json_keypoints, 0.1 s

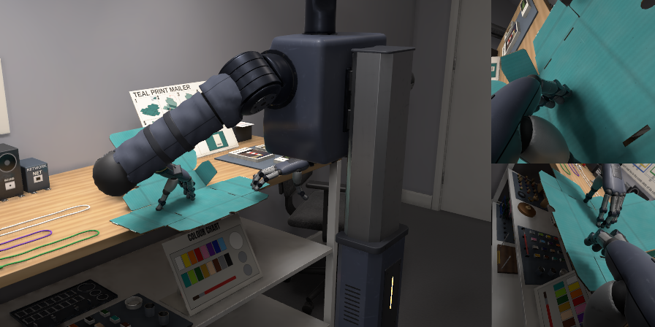R 282 -175 863, 16 24 -96, 54 80 28, 96, tips 15 -36 106, 21 130 107, 4 130 108, -13 131 104, -31 125 83. L 475 73 874, 26 -4 -97, 6 100 -2, 96, tips 14 12 123, 21 -107 124, 3 -106 125, -13 -107 122, -28 -103 103. Base. Camera -639 1066 1418, 62 -73 -28, -76 -65 -1
{"right": {"points": [263.6, -203.5, 978.0, 251.3, -221.3, 846.5, 313.5, -129.1, 879.4], "thumb": [15.0, -36.4, 106.1], "index": [20.9, 129.8, 107.2], "middle": [4.0, 130.5, 107.8], "ring": [-12.6, 131.3, 104.1], "little": [-30.8, 125.3, 83.0]}, "left": {"points": [443.8, 76.9, 989.5, 478.2, 130.5, 872.4, 470.9, 14.7, 874.7], "thumb": [13.9, 12.5, 122.8], "index": [21.3, -106.8, 123.6], "middle": [3.4, -105.5, 125.3], "ring": [-12.6, -107.1, 121.8], "little": [-27.9, -103.3, 102.8]}, "base": [0.0, 0.0, 0.000]}

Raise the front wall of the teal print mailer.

{"right": {"points": [244.9, -201.8, 967.7, 236.7, -212.9, 835.1, 297.1, -122.0, 874.6], "thumb": [15.1, -36.4, 106.1], "ring": [-12.6, 130.8, 104.7], "little": [-30.6, 125.4, 82.9]}, "left": {"points": [445.5, 79.8, 973.8, 477.7, 130.3, 856.5, 471.3, 21.9, 858.4], "thumb": [22.0, -1.1, 126.5], "index": [21.5, -102.3, 125.0], "middle": [4.5, -99.9, 126.8], "ring": [-12.7, -107.7, 121.6], "little": [-28.2, -104.4, 101.8]}}
